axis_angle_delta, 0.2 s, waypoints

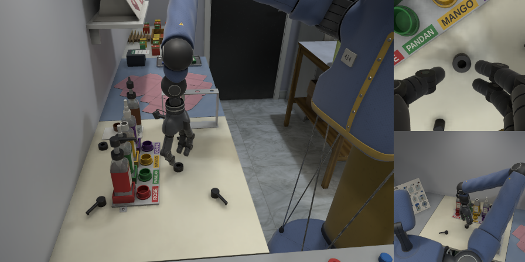R 695 -120 71, -1 -1 -100, -73 -68 1, 42, tips 0 -33 176, 15 32 178, -15 32 178. Base. Camera 848 684 710, -22 -80 -55, -96 26 0

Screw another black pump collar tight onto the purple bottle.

position: -0.1 -0.3 -2.9; rotation: -0.92 -0.39 0.04 0.6; gripper: 4.3; thumb: 0.0 0.0 0.0; index: 0.0 0.0 0.0; middle: 0.0 -0.1 0.0
base: 0.0 0.0 0.0
